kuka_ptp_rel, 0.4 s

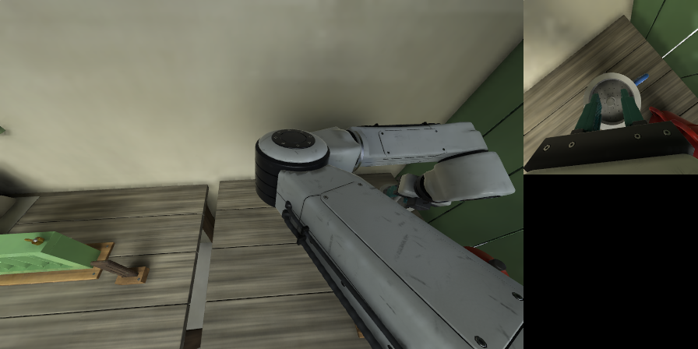R joints -24 80 98 115 -53 -73 118, 729 -270 217, 39 -26 -89, -56 -83 0, 36. Torso joints 557. Base. Head -10 50. Camera 518 182 653, 63 -11 -77, -17 -98 0

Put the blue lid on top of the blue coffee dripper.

PTP_REL {A1 -0.35, A2 2.26, A3 -2.66, A4 2.23, A5 -3.05, A6 -2.12, A7 -0.48}
